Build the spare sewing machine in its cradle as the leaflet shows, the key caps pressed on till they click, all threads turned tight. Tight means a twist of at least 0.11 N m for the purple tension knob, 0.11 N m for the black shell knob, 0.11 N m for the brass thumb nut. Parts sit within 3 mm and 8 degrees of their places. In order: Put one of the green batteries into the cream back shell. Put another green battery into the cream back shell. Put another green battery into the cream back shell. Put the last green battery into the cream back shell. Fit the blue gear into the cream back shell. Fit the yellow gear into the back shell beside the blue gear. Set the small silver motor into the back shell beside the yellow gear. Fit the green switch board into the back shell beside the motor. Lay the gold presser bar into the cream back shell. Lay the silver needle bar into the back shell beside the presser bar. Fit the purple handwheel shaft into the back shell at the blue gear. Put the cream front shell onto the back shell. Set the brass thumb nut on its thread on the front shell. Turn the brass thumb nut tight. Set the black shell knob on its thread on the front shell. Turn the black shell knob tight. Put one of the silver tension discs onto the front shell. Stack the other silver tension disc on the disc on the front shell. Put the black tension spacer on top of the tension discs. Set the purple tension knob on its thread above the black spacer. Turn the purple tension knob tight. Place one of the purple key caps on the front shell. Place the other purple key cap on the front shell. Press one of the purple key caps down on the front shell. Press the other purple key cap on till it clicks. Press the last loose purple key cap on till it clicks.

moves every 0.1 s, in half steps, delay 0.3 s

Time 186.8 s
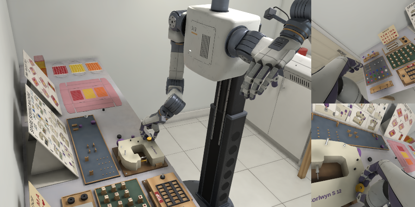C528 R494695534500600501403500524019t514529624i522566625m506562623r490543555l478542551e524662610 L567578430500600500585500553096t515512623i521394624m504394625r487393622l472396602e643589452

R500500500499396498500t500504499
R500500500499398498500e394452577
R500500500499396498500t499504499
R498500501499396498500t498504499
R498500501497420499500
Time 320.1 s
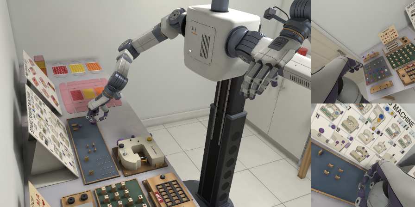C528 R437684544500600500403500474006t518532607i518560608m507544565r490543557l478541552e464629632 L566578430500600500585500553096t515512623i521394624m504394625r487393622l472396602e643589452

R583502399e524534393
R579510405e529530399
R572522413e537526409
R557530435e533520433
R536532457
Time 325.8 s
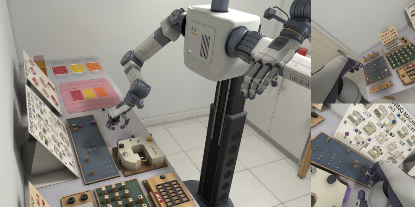C528 R456686541500600500403500478011t517528606i517566608m506544575r490540566l479539559e468634633 L566578430500600500585500553096t515512623i521394624m504394625r487393622l472396602e643589452

R459500618500504500500e514428601
R459500618502504499500e517422595
R457500619502504499500e520416587
R457500619500506500500e522412578
R458502620500506500500
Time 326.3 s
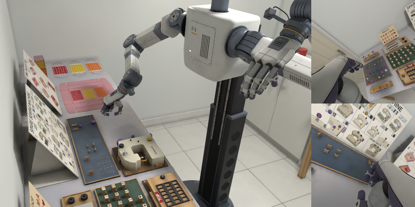C528 R445686571500600500402500481011t517528606i518566607m506544575r490540566l479539559e470617660 L566578430500600500585500553096t515512623i521394624m504394625r487393622l472396602e643589452

R457506619500504500500
R460522615500504500500
R463538607
R467554598500502500500
R470562585500502500500
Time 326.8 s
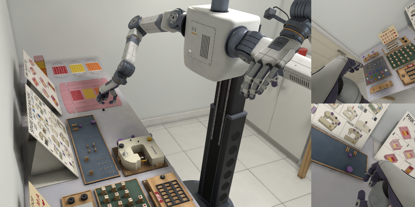C528 R435687601500600500401500485011t517528606i518566607m506544575r490540566l479539559e476596676 L567578430500600500585500553096t515512623i521394624m504394625r487393622l472396602e643589452

R478556563
R486540543
R493520522
R497506508
hold
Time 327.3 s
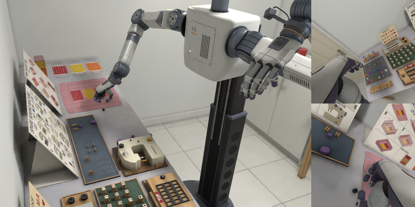C528 R427700621500600500401500486011t517528606i518566607m506544575r490540566l479539559e478594678 L566578430500600500585500553096t515512623i521394624m504394625r487393622l472396602e643589452

hold
hold
R499516494
R501530488
R501538488
R500538491
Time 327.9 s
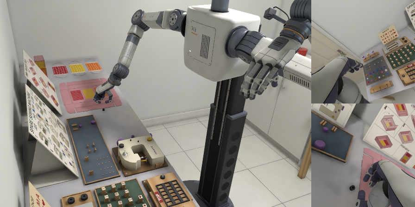C528 R427702623500600500401500487011t517528606i518566607m506544575r490540566l479539559e478595678 L567578430500600500585500553096t515512623i521394624m504394625r487393622l472396602e643589452

R500534496
R501530497
R500518500
hold
hold
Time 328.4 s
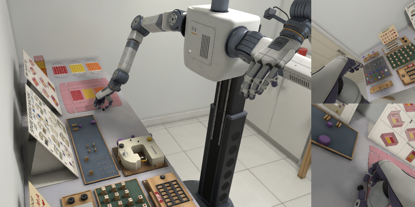C528 R427711621500600500401500487011t517528606i518566607m506544575r490540566l479539559e478603675 L566578430500600500585500553096t515512623i521394624m504394625r487393622l472396602e643589452

hold
Rt500505500i500495500
hold
hold
Ri500495500
Rt500501500
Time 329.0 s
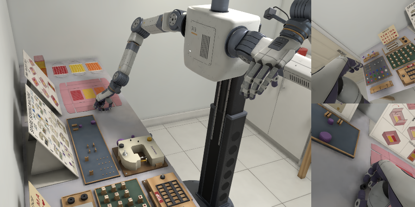C528 R427712621500600500401500487006t517531606i518562608m506544575r490540566l479539559e478604675 L567578430500600500585500553096t515512623i521394624m504394625r487393622l472396602e643589452

Rt500502500i500495500
Rt500499500i500499500
Rt501501499i501498499m500500498r500500499
Rt501503498i501496497m500500497r500500497l500500497
Rm500500497
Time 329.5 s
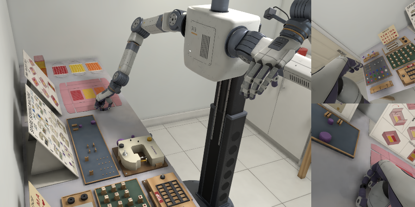C528 R427712621500600500401500487003t517533606i518558608m506544575r490540566l479539559e478604675 L567578430500600500585500553096t515512623i521394624m504394625r487393622l472396602e643589452

Rt500504498i500496498m500500497r500500497
Rt500504499m500500497r500500497l501501498
Rm500500497l501501498
Rm500500497r500500497l501501498
Ri501495498m500500497l500500498
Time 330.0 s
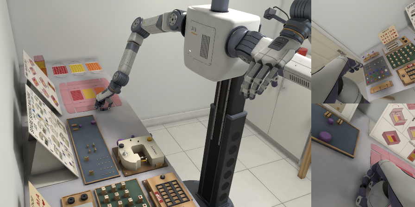C528 R427712621500600500401500487001t518534606i518557607m506544570r490540562l479540556e478604675 L567578430500600500585500553096t515512623i521394624m504394625r487393622l472396602e643589452

R500496500m500500497r500501497l500500498
R503480496
R504462487m500500497r500501498l500501498
R512444462
R523434434
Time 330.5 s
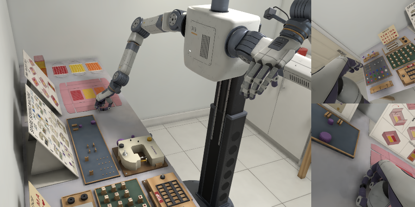C528 R427711621500600500401500487001t517534606i519557608m507544566r490541558l479541553e478603675 L566578430500600500585500553096t515512623i521394624m504394625r487393622l472396602e643589452

R529424417m500501499r500501499e487490493
R531422408e484500486
R535428401e482518478
R536440396500500500500e478538466
R539462388
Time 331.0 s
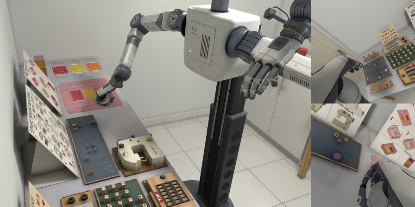C528 R432694605500600500401500487002t517534606i519557608m507545563r490542556l478541551e476599675 L567578430500600500585500553096t515512623i521394624m504394625r487393622l472396602e643589452

R541482382
R542496377
R542500380
R542500377e481584393
R542500380e484574387
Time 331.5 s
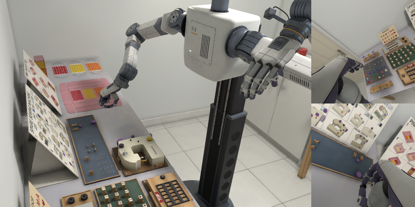C528 R442685577500600500401500487002t517534606i519557608m507545563r490542556l478541551e470615662 L566578430500600500585500553096t515512623i521394624m504394625r487393622l472396602e643589452

R543500379e491566381
R543502379e498558377
R542502380e503548375
R542500377500500500500e508540372
R543502379e516532373
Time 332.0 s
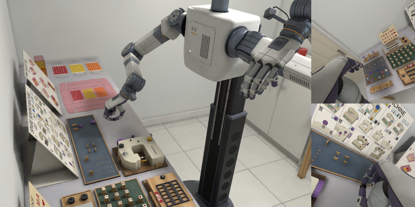C528 R453686547500600500401500487002t517534606i519557608m507545563r490542556l478541551e468634633 L566578430500600500585500553096t515512623i521394624m504394625r487393622l472396602e643589452

R542502380e522524376
R540514390e527518387
R535524401e530514401
R526532428e529510429
R516528453
